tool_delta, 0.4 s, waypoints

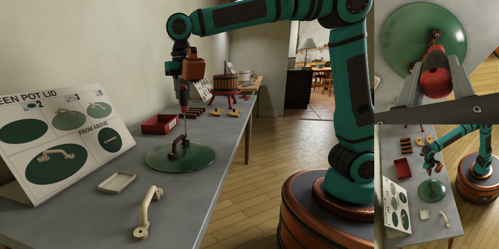R -20 105 739, 0 100 0, 90 0 45, 31. Camera 319, -1 28 96, 100 5 0

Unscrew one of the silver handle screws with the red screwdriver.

R499503500501500607490
